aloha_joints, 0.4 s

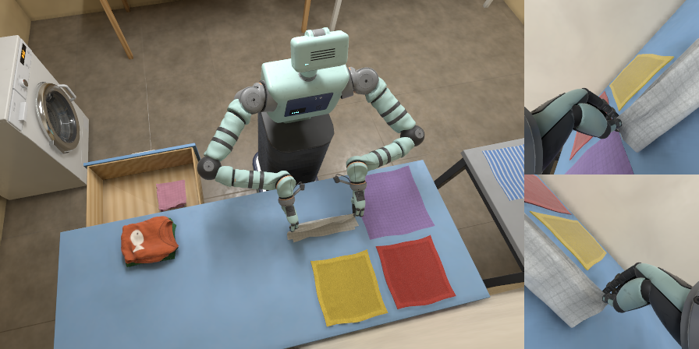R joints 65 58 -70 120 47 -88 112, 527 -157 897, 24 0 -97, 97 0 24, 0, tips 13 38 102, 19 46 105, 4 43 103. L joints 60 48 -63 117 48 -98 110, 526 112 897, 24 0 -97, -97 0 -24, 0, tips 15 -38 102, 17 -49 105, 3 -42 102. Torso joints 237. Base. Camera 846 -362 2147, -42 10 -90, 22 98 0
[1.055, 0.834, -1.097, 2.044, 0.833, -1.706, 1.927, 0.00, 0.015, -0.038, 0.102, 0.017, -0.049, 0.105, 0.003, -0.042, 0.102, 1.128, 1.018, -1.220, 2.091, 0.814, -1.532, 1.950, 0.00, 0.013, 0.038, 0.102, 0.019, 0.046, 0.105, 0.004, 0.043, 0.103, 0.237, 0.000, 0.000, 0.000]

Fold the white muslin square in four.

[0.982, 0.830, -1.152, 2.104, 0.705, -1.734, 1.998, 0.00, 0.017, -0.062, 0.087, 0.017, -0.027, 0.095, 0.004, -0.038, 0.100, 1.032, 1.007, -1.248, 2.154, 0.669, -1.579, 2.036, 0.00, 0.017, 0.063, 0.087, 0.016, 0.026, 0.095, 0.004, 0.036, 0.099, 0.237, 0.000, 0.000, 0.000]
